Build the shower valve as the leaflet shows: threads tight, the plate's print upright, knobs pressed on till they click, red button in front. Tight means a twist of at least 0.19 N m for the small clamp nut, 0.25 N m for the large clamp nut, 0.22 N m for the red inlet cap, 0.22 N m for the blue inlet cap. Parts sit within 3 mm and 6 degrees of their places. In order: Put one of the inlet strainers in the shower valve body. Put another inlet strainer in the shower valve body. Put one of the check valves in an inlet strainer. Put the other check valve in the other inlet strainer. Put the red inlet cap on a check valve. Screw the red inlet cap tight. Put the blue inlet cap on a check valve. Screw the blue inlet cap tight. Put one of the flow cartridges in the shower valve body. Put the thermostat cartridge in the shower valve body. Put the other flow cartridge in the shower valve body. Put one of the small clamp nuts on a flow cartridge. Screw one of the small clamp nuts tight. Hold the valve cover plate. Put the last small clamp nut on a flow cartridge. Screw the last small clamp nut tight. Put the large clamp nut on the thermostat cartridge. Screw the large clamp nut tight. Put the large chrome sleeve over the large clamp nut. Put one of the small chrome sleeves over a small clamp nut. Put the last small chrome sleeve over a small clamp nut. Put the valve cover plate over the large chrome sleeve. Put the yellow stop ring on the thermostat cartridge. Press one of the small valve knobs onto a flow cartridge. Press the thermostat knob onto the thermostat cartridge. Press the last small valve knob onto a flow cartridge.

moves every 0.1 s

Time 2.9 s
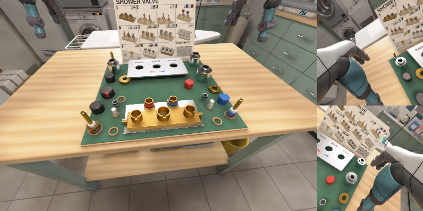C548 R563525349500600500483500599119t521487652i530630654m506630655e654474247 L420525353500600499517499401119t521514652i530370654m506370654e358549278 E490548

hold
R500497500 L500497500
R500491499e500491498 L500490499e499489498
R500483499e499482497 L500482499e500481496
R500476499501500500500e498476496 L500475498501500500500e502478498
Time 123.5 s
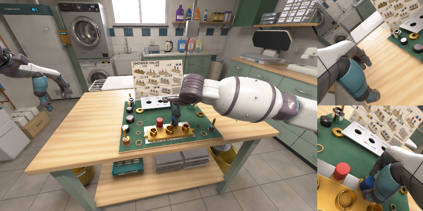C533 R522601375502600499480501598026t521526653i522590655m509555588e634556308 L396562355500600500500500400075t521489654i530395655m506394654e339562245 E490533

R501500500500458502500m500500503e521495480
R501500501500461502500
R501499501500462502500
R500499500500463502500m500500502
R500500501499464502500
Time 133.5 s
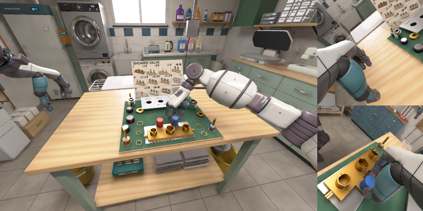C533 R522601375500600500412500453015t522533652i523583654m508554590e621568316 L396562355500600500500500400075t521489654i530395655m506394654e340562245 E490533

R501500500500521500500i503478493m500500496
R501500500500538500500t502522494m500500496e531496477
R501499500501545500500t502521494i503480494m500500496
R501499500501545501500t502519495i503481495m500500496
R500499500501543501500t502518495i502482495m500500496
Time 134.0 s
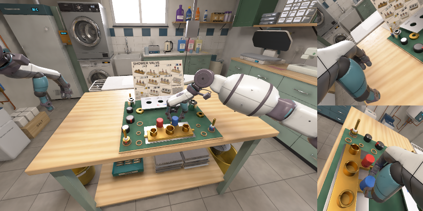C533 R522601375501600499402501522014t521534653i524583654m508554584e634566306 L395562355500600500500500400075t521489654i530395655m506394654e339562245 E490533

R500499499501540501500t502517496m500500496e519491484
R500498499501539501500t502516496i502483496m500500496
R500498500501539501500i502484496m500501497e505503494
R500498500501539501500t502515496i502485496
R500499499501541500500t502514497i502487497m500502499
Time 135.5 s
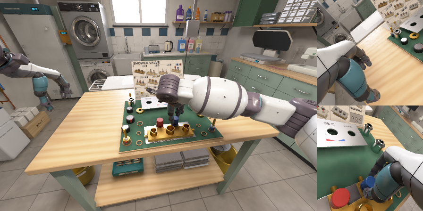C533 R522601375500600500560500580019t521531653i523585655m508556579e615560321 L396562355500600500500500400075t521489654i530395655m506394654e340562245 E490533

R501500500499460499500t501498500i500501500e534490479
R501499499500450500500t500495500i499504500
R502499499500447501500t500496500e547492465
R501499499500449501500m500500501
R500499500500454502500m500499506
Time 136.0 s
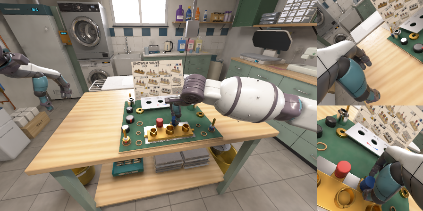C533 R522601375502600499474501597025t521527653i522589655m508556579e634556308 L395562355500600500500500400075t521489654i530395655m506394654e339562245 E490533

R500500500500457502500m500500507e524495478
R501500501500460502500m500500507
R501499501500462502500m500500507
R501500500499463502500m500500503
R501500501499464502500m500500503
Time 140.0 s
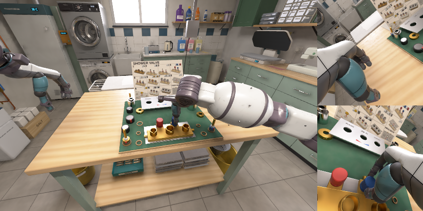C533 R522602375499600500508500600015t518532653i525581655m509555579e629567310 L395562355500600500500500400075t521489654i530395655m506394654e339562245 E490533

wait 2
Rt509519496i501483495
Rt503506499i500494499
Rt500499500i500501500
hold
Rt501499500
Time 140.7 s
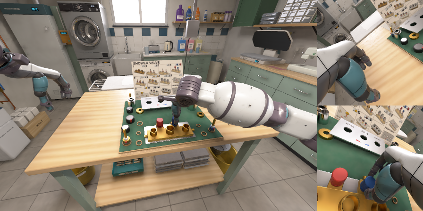C533 R522601375499600500508500600018t517530653i525583655m509555579e629567310 L396562355500600500500500400075t521489654i530395655m506394654e339562245 E490533

Rt501499500i500500499
Rt501497500i500502500
Rt502494500i499506500m500499504
Rt502496500i497507500m500499508
Rt502498501i497505500m500498509
Ri498501500m500500508
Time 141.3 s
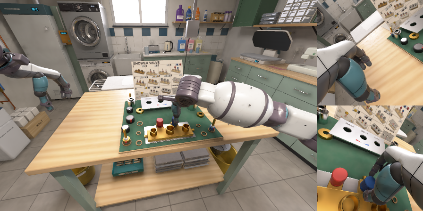C533 R522601375499600500508500600026t520525653i522590655m509554586e629567310 L396562355500600500500500400075t521489654i530395655m506394654e339562245 E490533

Rt502501500m500500506
Rm500501504
hold
Rm500501502
R501499500
R505492499500498500500
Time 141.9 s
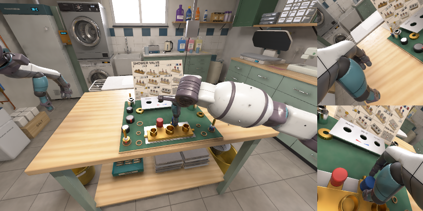C533 R523601375499600500508500600025t521526653i522590655m509555593e629566310 L396562355500600500500500400075t521489654i530395655m506394654e339562245 E490533

R512485498500496500500t500501500i500497500
R527483495500491500500t500504500i501495500
R542485493500487500500
R550488492500485500500t500504500
R553490492500485500500t500501500i500497499
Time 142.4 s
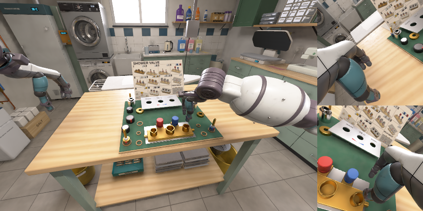C533 R539594372500600500490500599019t522530653i523585655m509555593e645561296 L396562355500600500500500400075t521489654i530395655m506394654e339562245 E490533

R553491492500485500500t501505499i501492498m500500498e543478447
R552491491500485500500t500501500i499500500m499500500
R551491491500485500500t500502500i500498500m500500499
R548492492500486500500t499498501i499504501m500500501
R538494495500489500500t500499500
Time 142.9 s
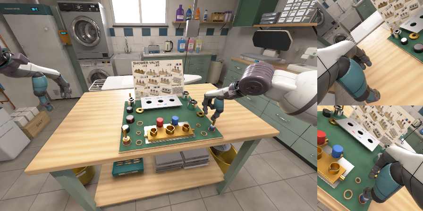C533 R566589367500600501463500593015t522532653i523582654m509555592e663550269 L396561355500600500500500400075t521489654i530395655m506394654e339562245 E490533

R525497497500493500500t500499500
R512499499499496500500
hold
hold
R500500500
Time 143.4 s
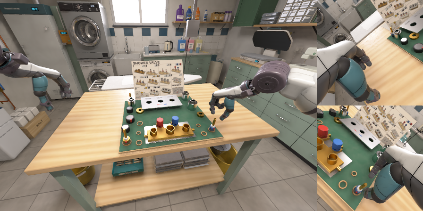C533 R573588366500600500456500590017t522531653i523584655m509555593e666548263 L396561355500600500500500400075t521489654i530395655m506394654e340562245 E490533

R500502500
R500511500
R499521501500501501500
R498523502
R499520502
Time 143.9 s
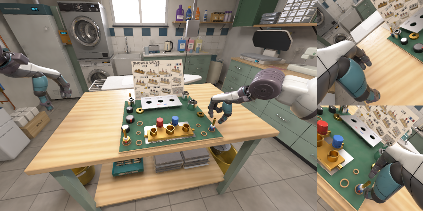C533 R572595367499600500457500590017t522531653i523584655m509555593e666549263 L396561355500600500500500400075t521489654i530395655m506394654e339562245 E490533

R500516500
R500513499
R500507500
R500503500
hold
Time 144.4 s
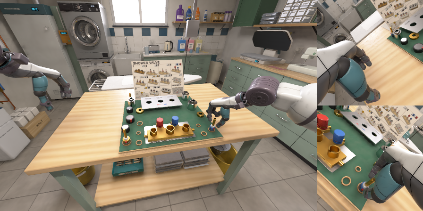C533 R572600367499600500457500590017t522531653i523584655m509555593e666550263 L396561355500600500500500400075t521489654i530395655m506394654e339562245 E490533

Rt500501500i500499500
Rt500504500i501496500
hold
Rt500504500i501496500
Rt500503500i500496500
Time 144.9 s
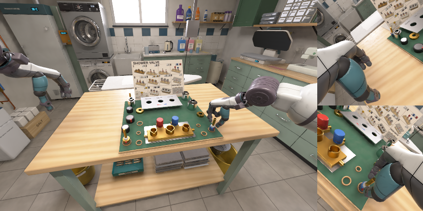C533 R572601367499600500457500590011t522536653i524580655m509555593e666550263 L396561355500600500500500400075t521489654i530395655m506394654e339562245 E490533

Rt500503500i500496500
Rt500503500i500496500
Rt499503500i500496500
Rt499503500i500496500
Rt500503500i501496500
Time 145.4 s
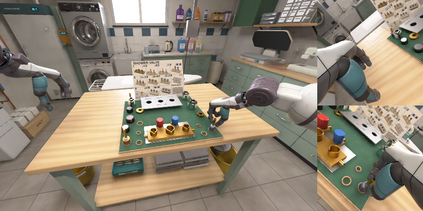C533 R572601367499600500457500590004t521540653i524574655m509555593e666550263 L396561355500600500500500400075t521489654i530395655m506394654e339562245 E490533

Rt500504500i500495500
Rt500504500i500495500
Rt500504500i500499500
Rt501503499i501496498
R500500500t501508497i502490496m500500497
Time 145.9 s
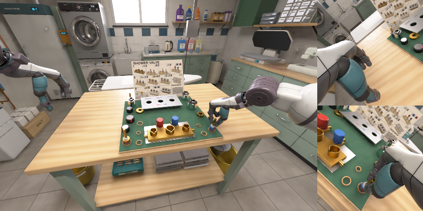C533 R572600367499600500457500590000t521543653i524571655m509555593e666550263 L396561355500600500500500400075t521489654i530395655m506394654e339562245 E490533

Rt502514495i503484494m500499496
R499498500t501515495
R496490500i502485495m500500496
R491482499m500500496
R477478497t502514496m500500496
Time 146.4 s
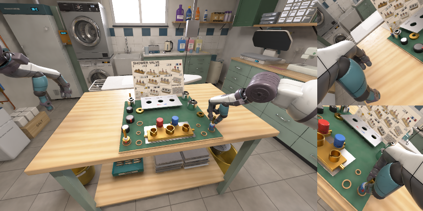C533 R569595367499600500457500590000t521544652i524570655m509554586e665550264 L396561355500600500500500400075t521489654i530395655m506394654e339562245 E490533

R462477496t503514496m500500496e487504528
R452478495e482506536
R450479495m500500496e479507539
R451482494e478507539
R455483494m500500497
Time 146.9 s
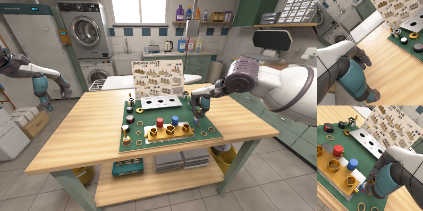C533 R544584364500600500457500590000t521544653i524570655m509554581e656553282 L396562355500600500500500400075t521489654i530395655m506394654e340562245 E490533

R465486496500499500500
R476491497m500501498
R488496498
hold
hold
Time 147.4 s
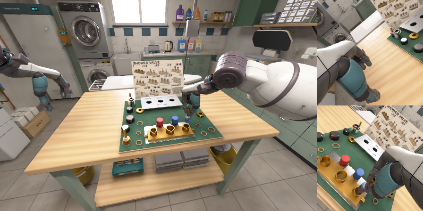C533 R535581363500600500456500590000t521544653i524570655m509555579e649555292 L396562355500600500500500400075t521489654i530395655m506394654e340562245 E490533

hold
R500509500500503501500
R500516500501506501500
R501516500501505501500
R501512500
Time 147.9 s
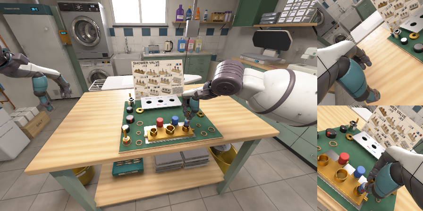C533 R535587363499600501462498592000t521544653i524570655m509555579e649557291 L396562355500600500500500400075t521489654i530395655m506394654e340562245 E490533

R500510500
R500510500
R500512500
R500513500
R500512499
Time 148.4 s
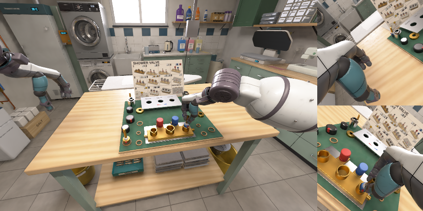C533 R535593363498600501462498592000t521544653i524570655m509555579e650559290 L396562355500600500500500400075t521489654i530395655m506394654e340562245 E490533

R500510499e501500498
R500506500
R500502500
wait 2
Rt503511497i502489496
Rt501504499i501496499
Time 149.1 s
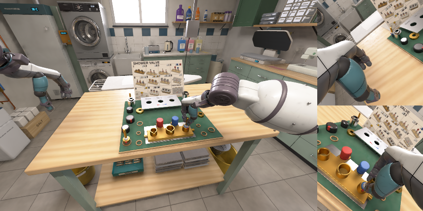C533 R535596363498600501462498592000t521544653i524570655m509555579e650559289 L396562355500600500500500400075t521489654i530395655m506394654e339562245 E490533

Rt500499500i500501500
hold
Rt500499500
Rt500499500i500501500
Rt500497500i499503500
Rt500492500i499509499m500499503
Rt500493500i498509499m500500505
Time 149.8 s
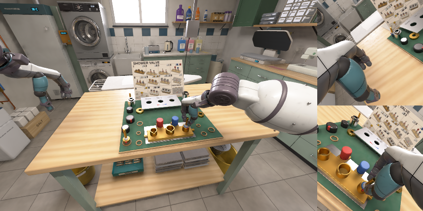C533 R535596363498600501462498592005t521539653i524575655m509555579e650559289 L396562355500600500500500400075t521489654i530395655m506394654e339562245 E490533

Rt500496500i499506500m500497507
R500498500m500500508
R499490500t501497500i500504500
R496480499i500503500m500501505
R487472497
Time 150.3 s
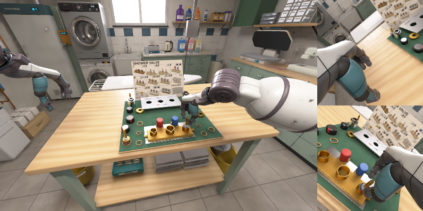C533 R535591363498600501462498592015t521533653i523583654m509554589e649558290 L396562355500600500500500400075t521489654i530395655m506394654e339562245 E490533

R475469494m500500503
R463475491499499500500e473495532
R455483490e467497536
R452491489500499499500e463500537
R451496487500499499500e460503536
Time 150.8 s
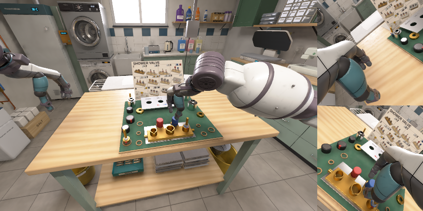C533 R515580358499600501461499592017t522532653i523584655m509554592e635557307 L396562355500600500500500400075t521489654i530395655m506394654e340562245 E490533

R451500487e458504534
R450502487500499500500e456504532
R450504488e456504529
R451505487499499500500e453504527
R452507487499499500500e454504524
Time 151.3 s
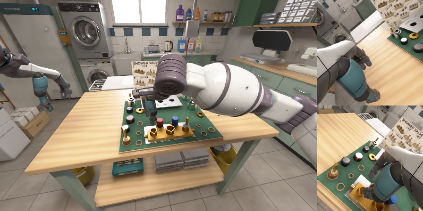C533 R488581351500600500459500591017t522532653i523584655m509554592e610559324 L396562355500600500500500400075t521489654i530395655m506394654e339562245 E490533

R452509488500499500500e453505521
R454508489e454504518
R458509489500499500500e458506514
R468507491e468504510
R479504494
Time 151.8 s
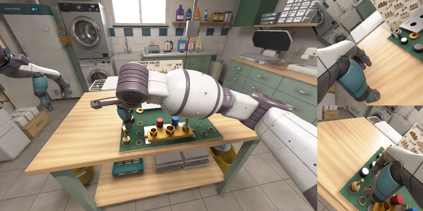C533 R465586345500600500458501591017t522532653i523584655m509554592e588561333 L396562355500600500500500400075t521489654i530395655m506394654e340562245 E490533

R490502497
hold
hold
hold
R499509502500499500500
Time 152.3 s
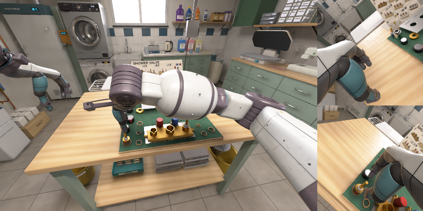C533 R462586344500600500458500591017t522532653i523584655m509554592e585561334 L396562355500600500500500400075t521489654i530395655m506394654e339562245 E490533

R499518504
R499523506
R499522506
R499519503500499500500
R499514501e503505498
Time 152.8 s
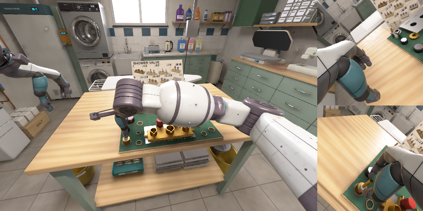C533 R461596347500600500457500590017t522532653i523584655m509554592e586568332 L396562355500600500500500400075t521489654i530395655m506394654e339562245 E490533

R500512500
R500510500
R500507500
hold
hold
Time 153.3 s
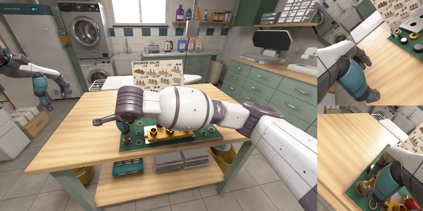C533 R461601347500600500457500590017t522532653i523584655m509554592e586570332 L396562355500600500500500400075t521489654i530395655m506394654e339562245 E490533

Ri500499500
Rt500504500i500496500
hold
Ri500496500
Rt499503500i500496500
Ri500496500
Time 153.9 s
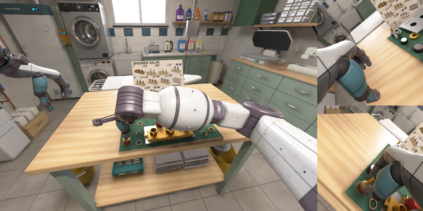C533 R461601347500600500457500590009t521537653i523579655m509554592e586570332 L396562355500600500500500400075t521489654i530395655m506394654e339562245 E490533

Rt500503500i501496500
Rt500503500i500495500
Ri500496500
Rt500503500i500495500
Rt500503500i501495500
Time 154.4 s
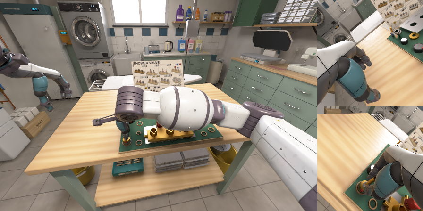C533 R461601347500600500457500590002t521541653i524573655m509554592e586570332 L396562355500600500500500400075t521489654i530395655m506394654e339562245 E490533

Ri500500499
Rt500503501i500502500
Rt500502500i500496499
Rt501507498i502488498m500500497
Rt501513495i503482494m500499496
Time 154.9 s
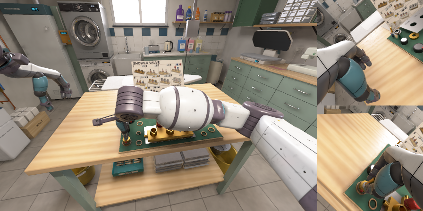C533 R461601347500600500457500590000t522542653i524570655m509554591e586570332 L396562355500600500500500400075t521489654i530395655m506394654e339562245 E490533

R500498500t502515494i503484494
R501490500t502517495i503484495m500500496
R505480501t502517495m500500496
R516474504m500500496
R529472507i502484494m500500496e527483495
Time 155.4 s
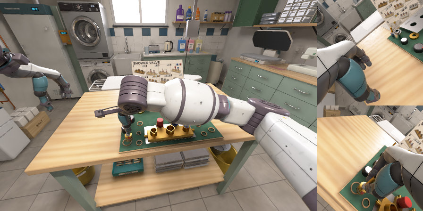C533 R466592348500600500457500590000t520544653i526569656m509554585e589566332 L396562355500600500500500400075t521489654i530395655m506394654e340562245 E490533

R540475510e538483490
R545480511t504515495m500500496e544488485
R547484512e544490482
R548486512e545491479
R549488513500501500500m500501498e544492476
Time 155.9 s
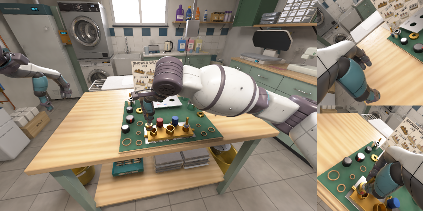C533 R491582354500600500457500590000t521543653i526569655m509554580e612559323 L396562355500600500500500400075t521489654i530395655m506394654e340562245 E490533

R548490513e543493474
R547493511e540494473
R543496510e535495474
R533499509500500499500
R521502506
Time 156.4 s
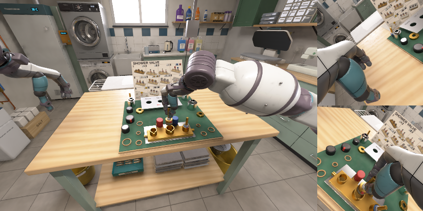C533 R513580360500600500457500590000t521543653i526569655m509555579e632557310 L396561355500600500500500400075t521489654i530395655m506394654e339562245 E490533

R509501503t505516495m500501500
hold
R500500500
hold
R500500500500501500500
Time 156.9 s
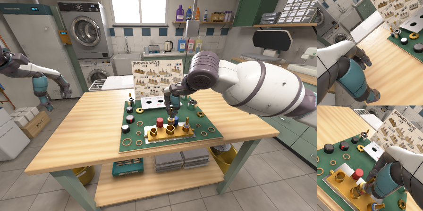C533 R514581360500600500457500590000t521543653i526569655m509556579e634557308 L396562355500600500500500400075t521489654i530395655m506394654e339562245 E490533

R500503499501504501500
R500508498502507501500
R501511498503510502500
R501511498504511502500
R501510498503509501500
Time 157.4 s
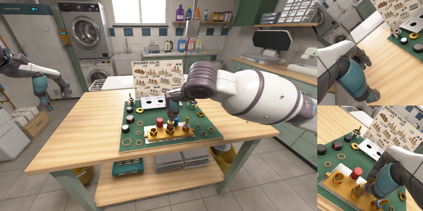C533 R515585359497600505472494596000t522543653i526569655m509556579e634560307 L396562355500600500500500400075t521489654i530395655m506394654e339562245 E490533

R500509498501505500500t505515495i501484494
R499508499
R500509500
R500512500e501502498
R501516500e502503497
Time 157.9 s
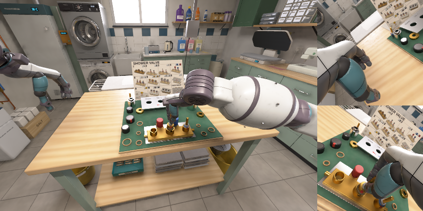C533 R514590359498600506475494597000t524545652i525568655m509556579e634562307 L396562355500600500500500400075t521489654i530395655m506394654e339562245 E490533

R500518499
R500514500t498510497i502489495
R500506500
Rt498508497i501491496
Rt499503499i501495498m500500501
Rt498499501i500499500m500499503
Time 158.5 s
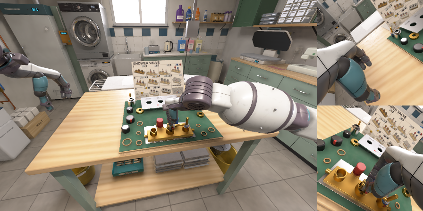C533 R515594359497600506475493597000t524548651i525564653m509556579e634563306 L396562355500600500500500400075t521489654i530395655m506394654e339562245 E490533

Rm500499505
R500502500i500498500m500499505
R501499500t499504499i500496499
R500500501500500500500t500505498i501494498
Rt500506498i501493498
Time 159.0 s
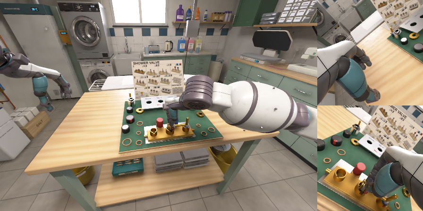C533 R515593359497600506475494597000t522547652i525564654m509554585e635563306 L396562355500600500500500400075t521489654i530395655m506394654e339562245 E490533

Rt500506498m500500499
Rt500502499i501497499
R500501500t500503500i501496499m500500501
Rt500504499i501495498m500500501
Rt500506499i501494498
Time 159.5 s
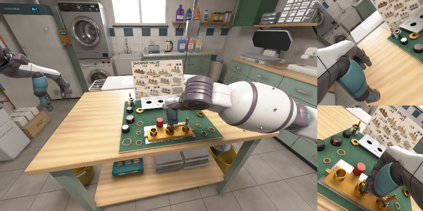C533 R515594359497600506475493597000t522547653i526563654m509554585e634563306 L396562355500600500500500400075t521489654i530395655m506394654e339562245 E490533

Rt500507498i501493498m500500499
R500497500t500508497i501492497m500500498
R500493500t500504499i500495499m500500499
R502491500500501500500t500501499i500499499m500500501
R505492500500503500500t500494501i499509501m500500505
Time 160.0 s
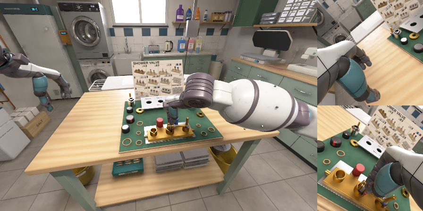C533 R515591359497600506475493597000t522547653i525563655m509554584e634562306 L396562355500600500500500400075t521489654i530395655m506394654e340562245 E490533

R511495501500505500500t500488501i498516501m500500508
R516499501500506499500t500489500i497519501m500500507
R518500501500508499500t500492500i498516500
R518500502500508500500i499508499
R516500502500507500500
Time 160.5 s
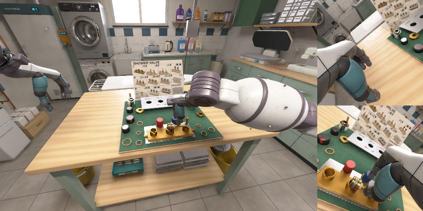C533 R523590360498600506487493599013t521534653i523582656m509554592e638561303 L396562355500600500500500400075t521489654i530395655m506394654e339562245 E490533

R514500501500506499500
R509500501500504499500e502496498
Re500496500
R500500500
hold
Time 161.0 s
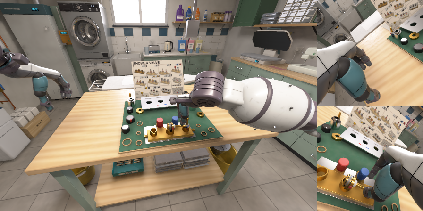C533 R527590360499600507493493600014t522534653i523583655m509554592e640560302 L396562355500600500500500400075t521489654i530395655m506394654e340562245 E490533

hold
R500504500500501500500
R500510499500502500500
R500514499500503500500
R500514500500503500500
R500513500
